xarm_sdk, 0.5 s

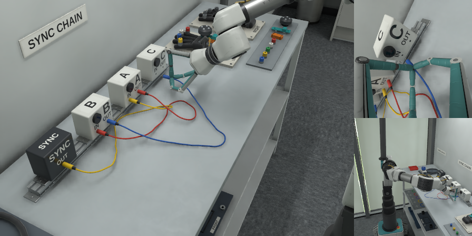R 681 -248 31, 75 9 -66, -65 -8 -76, 3, tips 0 -7 164, 8 3 168, -8 3 167. Base. Camera 90 590 714, 42 -64 -64, -83 -55 0
arm.set_servo_cartesian([681.0, -248.4, 30.5, -130.9, -0.2, -82.8])
arm.set_gripper_position(15)
arm.move_thumb(0.0, -7.0, 164.4)
arm.move_index(7.8, 3.0, 167.5)
arm.move_middle(-8.0, 2.9, 167.5)
base.move(0.0, 0.0, 0.0)

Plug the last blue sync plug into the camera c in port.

arm.set_servo_cartesian([693.4, -248.3, 33.8, -130.5, 0.1, -82.8])
arm.set_gripper_position(0)
arm.move_thumb(0.0, -4.2, 163.4)
arm.move_index(-1.2, -0.2, 162.3)
arm.move_middle(1.0, -0.2, 162.3)
base.move(0.0, -0.1, 0.0)
